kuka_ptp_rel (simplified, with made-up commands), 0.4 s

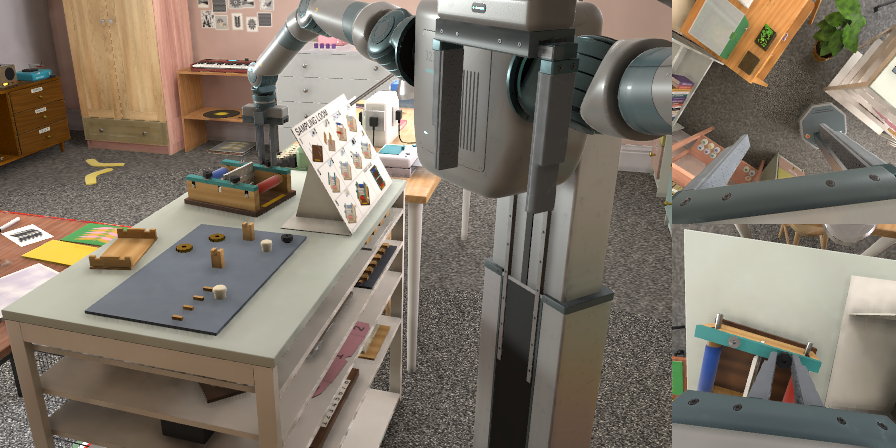R joints 36 100 -104 50 -28 52 61, 102 -944 105, 0 0 -100, -69 72 0, 26. L joints 120 75 -81 123 -61 116 -125, 384 419 495, 0 0 -100, 0 -100 0, 128. Torso joints 853. Base. Camera 780 899 698, -41 -83 -38, -89 45 -2

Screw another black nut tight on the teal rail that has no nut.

R: PTP_REL {A1 -2.32, A2 -0.10, A3 1.31, A4 0.00, A5 1.25, A6 -0.24, A7 11.73}
R: GRIP(0.0)
